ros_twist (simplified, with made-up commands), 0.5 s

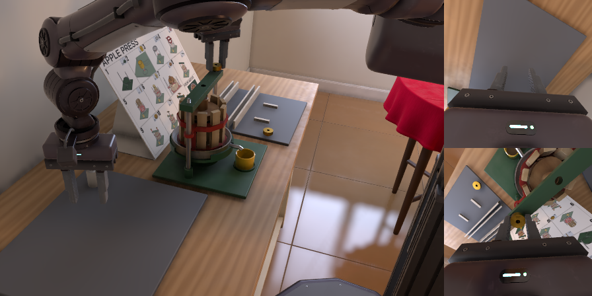R 513 -133 243, 0 0 -100, 56 83 0, 29. L 533 374 164, 0 0 -100, 91 42 0, 42. Base. Camera 99 827 663, 31 -78 -55, -92 -40 5

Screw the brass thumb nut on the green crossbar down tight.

right_twist: {linear: {x: 0.001, y: -0.001, z: 0.000}, angular: {x: 0.00, y: 0.01, z: -2.03}}
right_gripper: {position: 0.023}
left_twist: {linear: {x: 0.000, y: -0.001, z: 0.000}, angular: {x: 0.00, y: 0.00, z: 0.00}}
left_gripper: {position: 0.042}
cmd_vel: {linear: {x: 0.000, y: 0.000}, angular: {z: 0.000}}
